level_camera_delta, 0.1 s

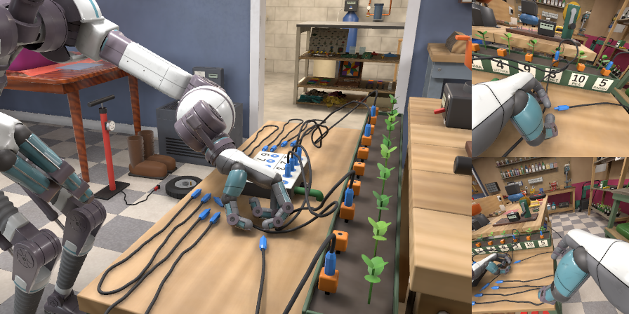R -224 215 465, 39 76 52, 81 -1 -59, 50, tips 22 10 153, 21 107 155, 9 54 92. L 38 402 651, -1 75 -66, -100 2 4, 5, tips 24 -40 134, 28 -76 135, 9 -53 88. Base. Camera 409, 0 37 93, 100 0 0

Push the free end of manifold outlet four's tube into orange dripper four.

R500500500500500500499t500500500m500500500 L500480504500500500510t500506500i499494500m499500505 B500500500
